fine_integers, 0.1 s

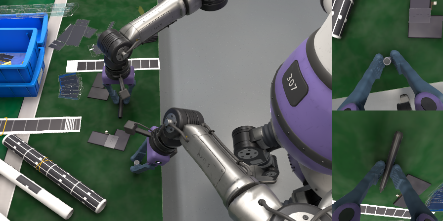R 634 -68 764, 0 0 -100, 100 0 0, 13. L 578 161 776, 50 0 -87, 0 -100 0, 13. Camera 546 536 1504, -5 -60 -80, -100 3 4
63361,-6773,76405,-22224,-22197,-16,1319,57831,16060,77558,30330,40,8156,1342

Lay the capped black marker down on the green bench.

63362,-6777,77005,-22986,-21408,-16,981,57892,15888,78556,30045,577,8124,983
